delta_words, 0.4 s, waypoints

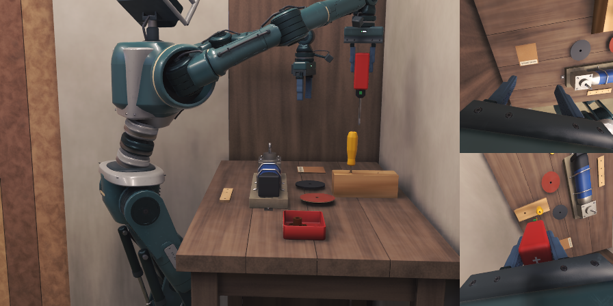R 393 61 1698, -1 100 1, -98 -1 21, 42. L 264 169 2002, 1 100 -1, -45 0 -89, 78. Base. Camera 448, 0 18 98, 100 0 0

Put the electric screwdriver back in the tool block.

R right 54 down 78 near 14 ccw 6 tipright 1 close 10 L right 0 B500500500
